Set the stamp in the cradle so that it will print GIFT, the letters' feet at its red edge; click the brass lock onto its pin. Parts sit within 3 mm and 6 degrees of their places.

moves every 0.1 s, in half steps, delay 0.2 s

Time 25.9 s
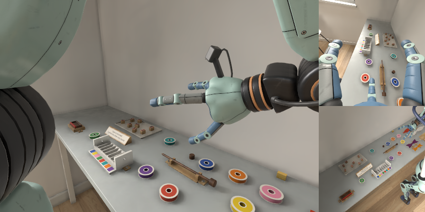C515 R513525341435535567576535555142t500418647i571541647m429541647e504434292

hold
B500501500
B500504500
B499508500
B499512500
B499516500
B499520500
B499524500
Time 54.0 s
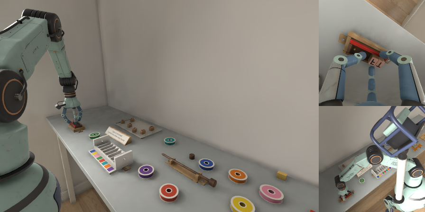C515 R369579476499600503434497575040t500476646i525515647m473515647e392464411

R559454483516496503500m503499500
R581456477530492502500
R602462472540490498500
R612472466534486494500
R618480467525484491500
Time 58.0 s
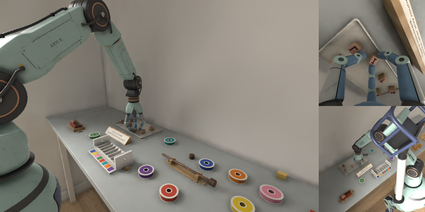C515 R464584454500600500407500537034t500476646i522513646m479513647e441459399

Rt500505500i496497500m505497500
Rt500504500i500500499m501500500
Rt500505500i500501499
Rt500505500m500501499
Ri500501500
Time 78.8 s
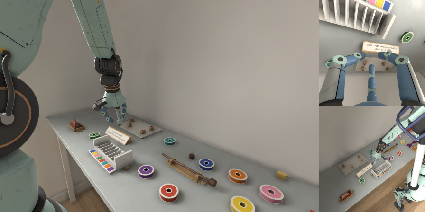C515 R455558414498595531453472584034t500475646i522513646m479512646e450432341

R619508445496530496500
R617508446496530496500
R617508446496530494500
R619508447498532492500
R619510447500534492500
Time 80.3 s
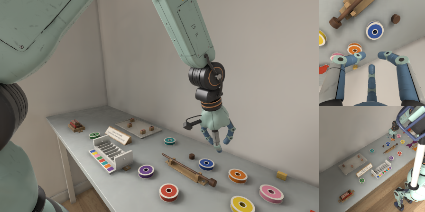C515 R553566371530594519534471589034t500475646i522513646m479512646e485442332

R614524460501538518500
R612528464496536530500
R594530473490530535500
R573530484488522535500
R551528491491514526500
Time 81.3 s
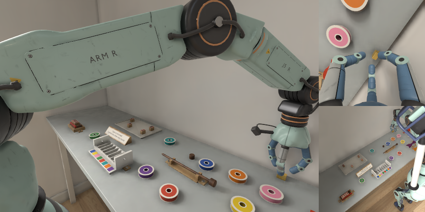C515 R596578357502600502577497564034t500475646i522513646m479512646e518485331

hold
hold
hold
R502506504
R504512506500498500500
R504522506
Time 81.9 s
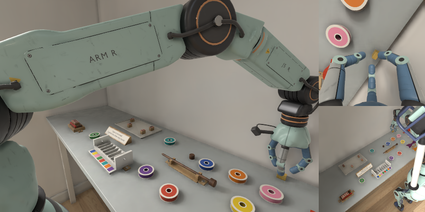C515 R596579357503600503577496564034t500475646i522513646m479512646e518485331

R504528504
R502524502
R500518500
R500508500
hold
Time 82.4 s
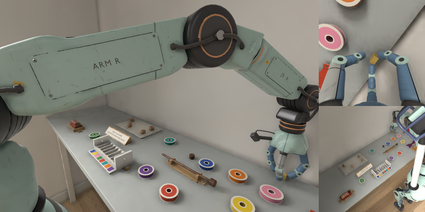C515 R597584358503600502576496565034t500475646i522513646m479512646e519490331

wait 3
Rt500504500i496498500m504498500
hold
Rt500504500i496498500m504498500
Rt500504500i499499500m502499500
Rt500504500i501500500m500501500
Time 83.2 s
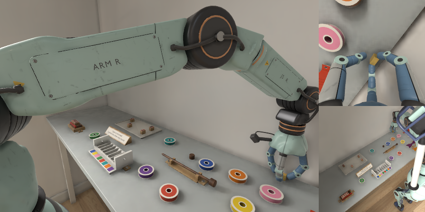C515 R597585358503600503576496565028t500478646i519511647m481511647e519490332

Rt500504501
Rt500504501
Rt500504500
Rt500506500i499500500
Rt500506500
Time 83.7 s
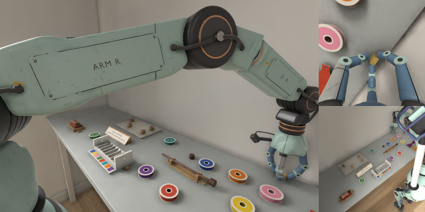C515 R597585358503600503576496565025t500484647i520511647m481511647e519490332

Rt500505500
Rt500506500
Rt500506500m500499500
Rt500501499i498499499m502499499
Rt500503497i494497497m506496497
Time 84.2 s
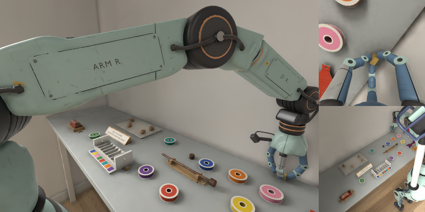C515 R597585358503600503576496565019t500492647i520511647m481512647e519490332

Rt500505496i490494496m510494496
R498492500i490495496m510494496
R492480502
R473464509m509496496
R451450519
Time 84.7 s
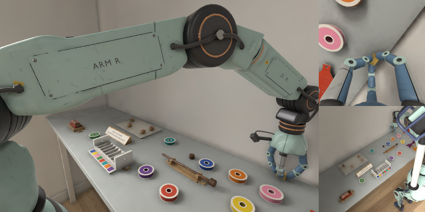C515 R596584358503600503576496565015t500494645i518509646m482509646e519490332

R426442530500496496500m509497496
R404444541503490488500
R393452546507486484500
R385458550509484482500
R385468550509482482500
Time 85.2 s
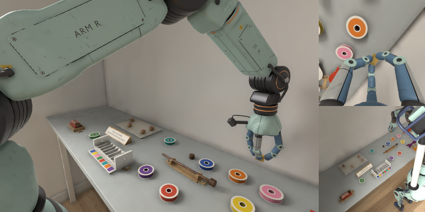C515 R578571366509599505572490568015t500494645i518509646m482509646e507466334

R383472554509478482500
R383476554509476486500
R383478554507476490500
R387482552506478492500
R387486554506476494500
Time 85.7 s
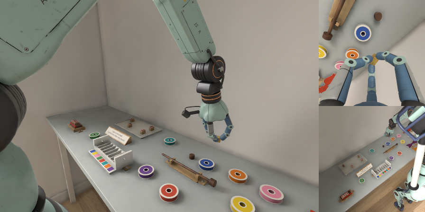C515 R546562380524596517555473579015t500494645i518509646m482509646e484443335

R387488556504476498500
R385488556502476502500
R385490556500474502500
R387492556500474502500
R385494558500474504500
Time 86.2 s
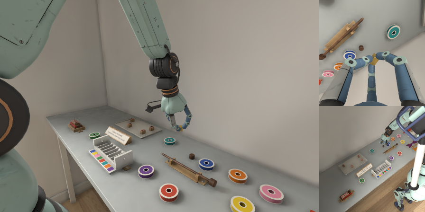C515 R514558395523594526535468588015t500494645i518509646m482509646e467434336

R387496558500474504500
R384498560500474504500
R382500560500474504500
R387502558502474502500
R386502560502472502500
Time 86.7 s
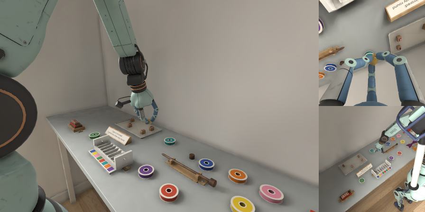C515 R482557410514594530513468594015t500494645i518509646m482509646e457432339

R388502560502472502500
R386506560502472502500
R387508558502474502500
R386508560500474502500
R388510560498472500500
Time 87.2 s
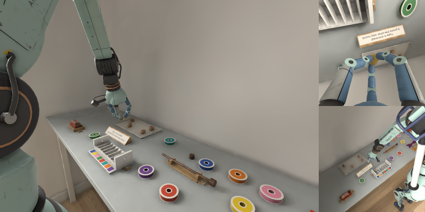C515 R450558426505594534489467594015t500494645i518509646m482509646e448434347

R386512560496470500500
R388514562494472500500
R388516562492472500500
R390518560490472499500
R390520560486470497500
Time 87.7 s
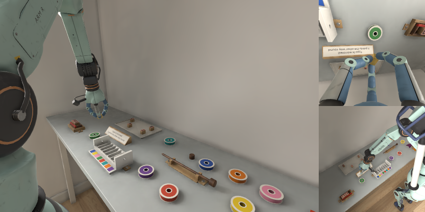C515 R419560442498595530464471589015t500494645i518509646m482509646e436442360

R394526560482470497500
R396532560480472495500
R407538557478474495500
R423540550480480495500
R446540537486486497500
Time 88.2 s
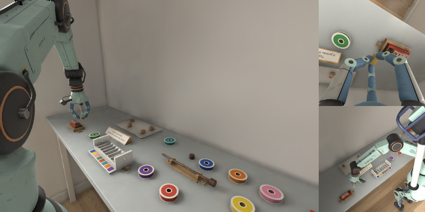C515 R389567458496599512440488579015t500494645i518509646m482509646e420462377

R473534523494494500500t500504498m510497496
R489522513
R498508506
hold
hold
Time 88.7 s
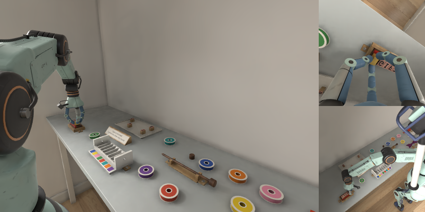C515 R379576464498600502433497574015t500494645i518509646m483510646e409486386

hold
hold
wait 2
R500500502500502502500
R500502506504502506500
R499502510506502508500
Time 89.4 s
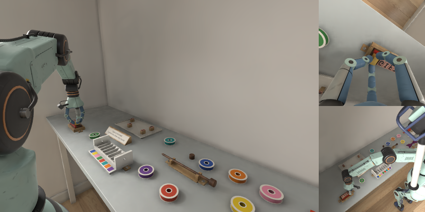C515 R379576464497600503433496575015t500494645i518509646m483510646e410486386

R500502508506502506500
R500504504
R498504502
R498506502
R500506500
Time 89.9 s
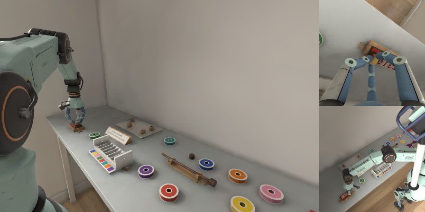C515 R379577466493600506435491575015t500494645i518509646m483510646e411485386

R500504500
R500504500
R500504500i490497496
R500506500
hold
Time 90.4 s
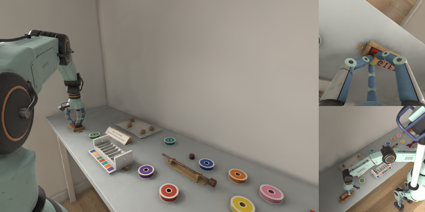C515 R378579466493600506435490575015t500494645i518509646m483510646e411486387

R500504500
hold
R500500500
hold
hold
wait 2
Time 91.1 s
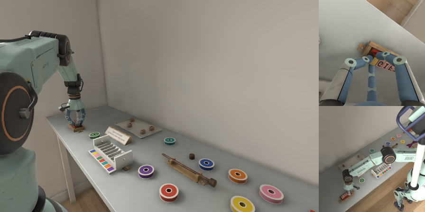C515 R378579466493600506435490575014t500494645i518510646m483510646e411487387

Rt500503499
hold
Rt500501499i495498498m505498498
Rt500500499i501500500m499500500
Rt500498500i502501500m498501500
Rt500496500i504502500m496502500
Rt500483501i507505500m493505500
Rt500483501m494504500
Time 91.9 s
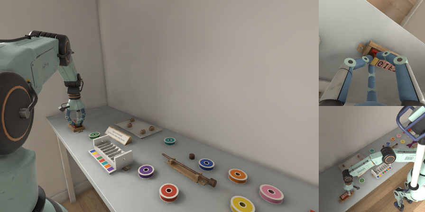C515 R378579466493600506435490575017t500493645i520510646m481510646e411487387

Rt500488501i502502500m498501500
Ri497499500m503498500
R500496500i495498500
R500492500498500498500
R498486502494500494500
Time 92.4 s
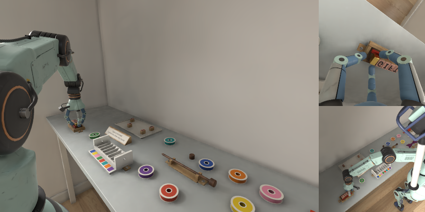C515 R378579466493600506435490575036t500477646i524514646m476513646e411487387

R498482502491498489500
R498482504491498489500
R496488504494500494500
R496494502
hold
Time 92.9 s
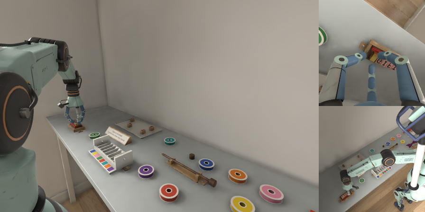C515 R378575467499600501434499575031t500476647i521512646m479512646e408492388

hold
R500500500t500501500
Rt500505500i497498500m504498500
hold
Rt500505500i496498500
Rt500505500i496498500m504498500
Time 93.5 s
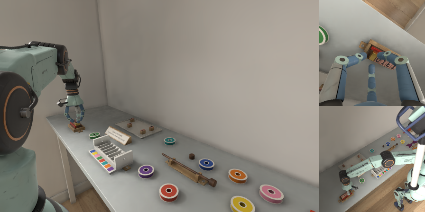C515 R378575467500600500434500575028t500479647i520511646m481511646e407494388

Rt500505500i496498500m504498500
Rt500505500i496498500
Rt500505500i496498500m504498500
Rt500505500i496497500m504498500
Rt500505500i496497500m504498500
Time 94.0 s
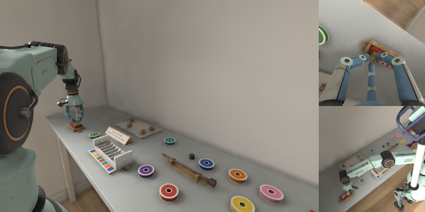C515 R378575467500600500434500575015t500486647i514509646m486508646e407494388

Rt500505500i496497500m504498500
Rt500505500i496498500m504498500
Rt500504500i496498500m504498500
Ri496498500m504497500
Ri495497500m504497500
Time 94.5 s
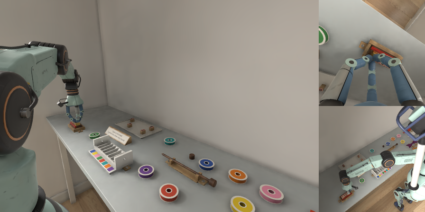C515 R378575467500600500434500575002t500494647i509505647m491506647e407494388

Rt500502499i498498499m502498499
Rt500506497i494496496m505497496
R500502500m506497496
hold
hold
R500502500
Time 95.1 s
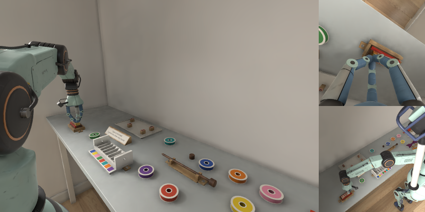C515 R378575467500600500434500575000t500494647i507505647m493505647e407494388

Ri495496497
R500502500
R500502500t500504498i495497498m505497498
R500504500
R500506500i495497497
R500508500
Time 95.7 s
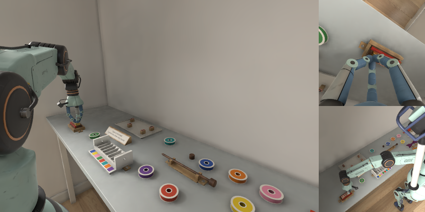C515 R378575467500600500434500575000t500494647i507505647m493505647e407494388

R500510500
R500514500
R500518500
R500522498
R500526498i495498498m504498498
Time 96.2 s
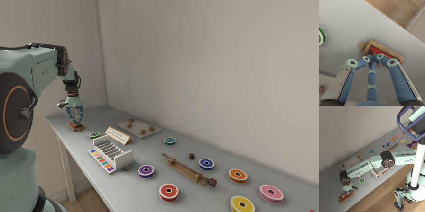C515 R378576467499600500434499575000t500494647i507504647m493504647e407495388

R500530498
R500534498t500504497m504499498
R502538498t500512493i486494492m513494492
R502542496t500525483i472485477m528485477
R502546496t500535471i461479459m539479459
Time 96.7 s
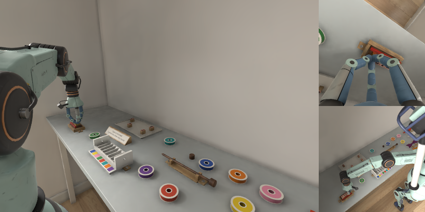C515 R377577467499600501434498575000t500493647i507503646m493503646e407496388

R502548498t500535471i462479459
R498504506500500500500t500534472i463478460
Ri462478461m537478461
hold
Rt500536472i462478460m537478460
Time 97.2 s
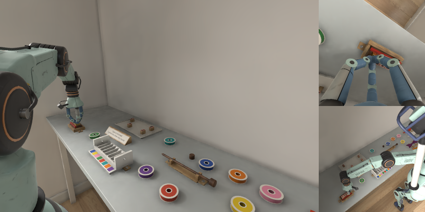C515 R377577468499600501434499575000t500495646i505503644m495503644e407495388

R500506502i462478459
hold
R500502502t500534472i463479460m536479461
R500490502t500520484i476485477m524486477
R500472500t500492497i503501496m497501496
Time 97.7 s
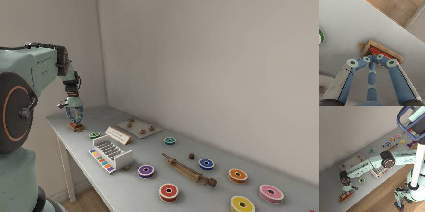C515 R377577467499600501434498575000t500496646i505503645m495503645e407495388

R500448494506500502500t500474500i522512501m478512501
R503432488514500505500t500475501i523514503m477514503
R505432482520500505500t500479502i520512504m480512504
R507440480526500507500
R507446476528500510500t500497500
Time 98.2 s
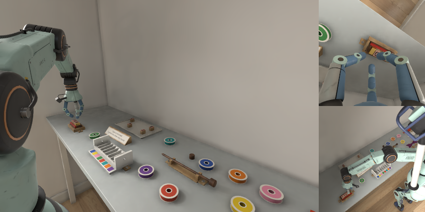C515 R378565466497600508434492575037t500472646i523513646m477513646e409482385

R510446472528500510500
R510448468526500507500
R510450467522500507500
R508462472512500505500
R507474480
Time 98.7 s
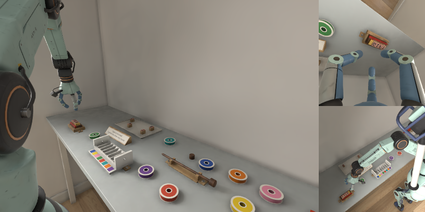C515 R380550459489594533436468570050t500467646i528516647m471516646e417454370

R503488490500500500500
hold
hold
hold
hold
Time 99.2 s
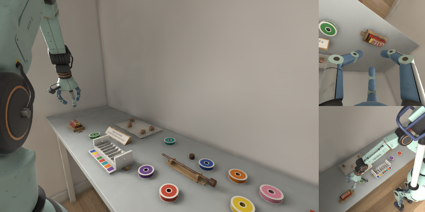C515 R381545456488592537437464569050t500467646i529516647m471516646e420447364

hold
hold
hold
hold
hold
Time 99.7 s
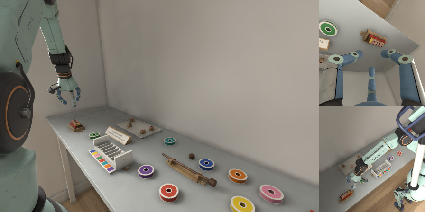C515 R381545456488592537437464569050t500467646i529516647m471516646e420447364

done
